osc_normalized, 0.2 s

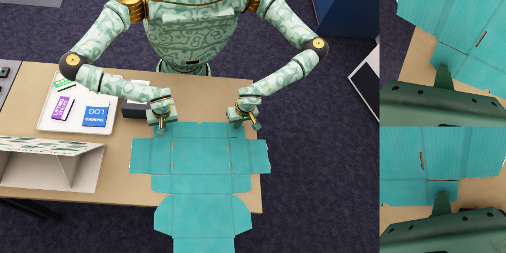R 471 -188 775, 1 0 -100, 4 -100 0, 0. L 510 114 775, 1 0 -100, 3 -100 0, 0. Base. Camera 971 -241 1745, -44 15 -88, 20 98 6

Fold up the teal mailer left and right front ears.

[-0.003, 0.043, 0.000, 0.008, -0.005, 0.062, 0.99, -0.082, 0.056, 0.000, 0.000, 0.001, 0.062, 1.00, 0.000, 0.000, 0.000]
